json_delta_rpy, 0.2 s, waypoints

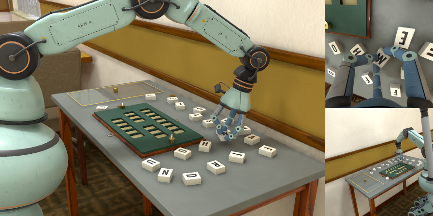R 442 -334 36, -24 19 -95, 73 -61 -31, 26, tips 0 -11 140, 25 6 145, -25 6 145. Base. Camera -435 -941 498, 66 67 -34, 71 -71 0

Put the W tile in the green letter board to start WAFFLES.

{"arm": {"position": {"x": 0.4, "y": 45.3, "z": 12.9}, "rotation": {"roll": -1.1, "pitch": -0.3, "yaw": -8.5}, "grip": 0.08, "thumb": {"thumb_x": 0.0, "thumb_y": 14.3, "thumb_z": -9.5}, "index": {"index_x": -39.4, "index_y": -14.0, "index_z": -27.5}, "middle": {"middle_x": 39.4, "middle_y": -14.2, "middle_z": -27.5}}, "base": {"forward": -0.1, "left": -0.2, "turn_left": 0.0}}
